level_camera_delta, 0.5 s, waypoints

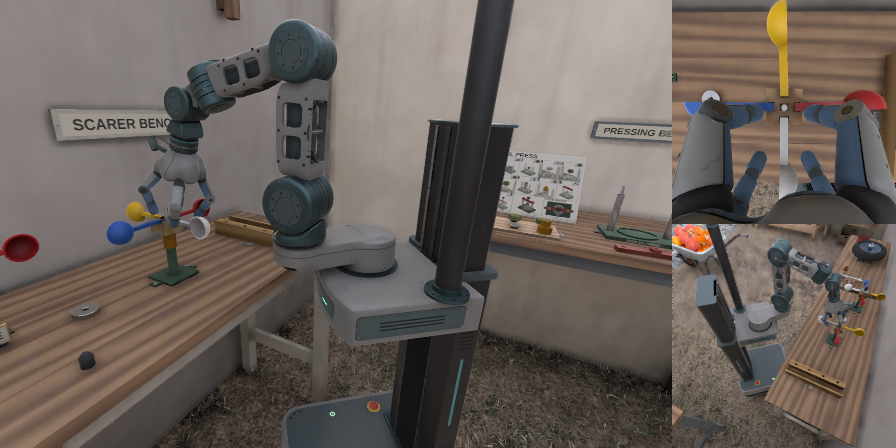R -382 254 780, -26 96 12, 92 21 33, 78, tips 0 -49 157, 48 0 157, 0 48 157, -49 0 157. Base. Camera 444, 1 33 94, 100 -4 0

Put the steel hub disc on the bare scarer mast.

R472438461517441494501t500500500i501500500m500500501r500500501 B500500500
